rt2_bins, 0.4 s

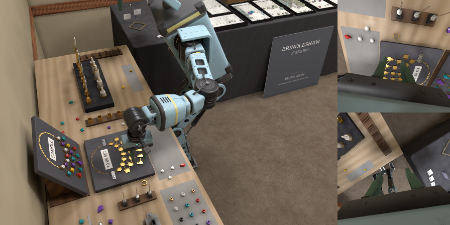R 345 -313 297, 1 0 -100, -18 -98 0, 61. L 383 686 109, -1 -1 -100, 100 7 -1, 36. Base. Camera 432 1420 1033, -16 -71 -68, -98 21 2

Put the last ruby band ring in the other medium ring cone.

0 128 128 128 128 128 128 113 121 169 86 129 128 145 171 128 128 128
